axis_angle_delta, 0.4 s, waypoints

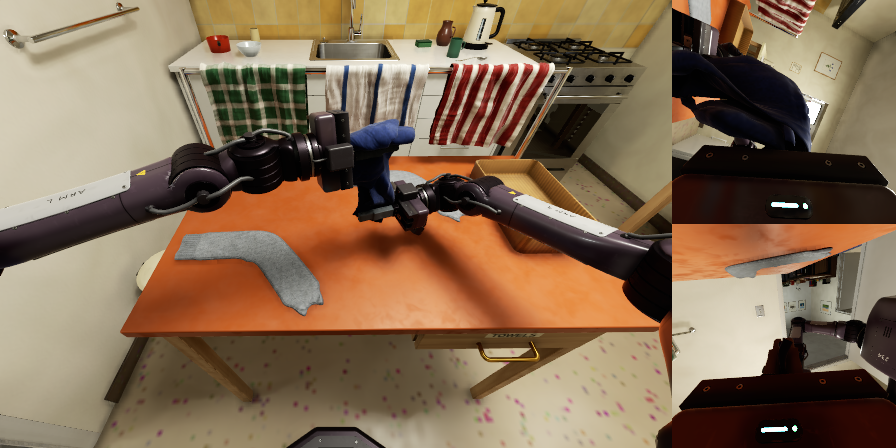R 532 -56 975, -31 95 0, -95 -31 0, 4. L 520 -86 1145, 31 -95 0, 28 9 95, 6. Base. Head 0 46. Camera 137 0 1355, 69 0 -72, 0 -100 0

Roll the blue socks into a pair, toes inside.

right position: 0.0 0.0 0.0; rotation: 0.07 0.23 -0.97 0.1; gripper: 0.2
left position: 0.0 0.1 -0.7; rotation: 0.30 -0.95 0.00 17.2; gripper: 0.5
base: 0.0 0.0 0.0
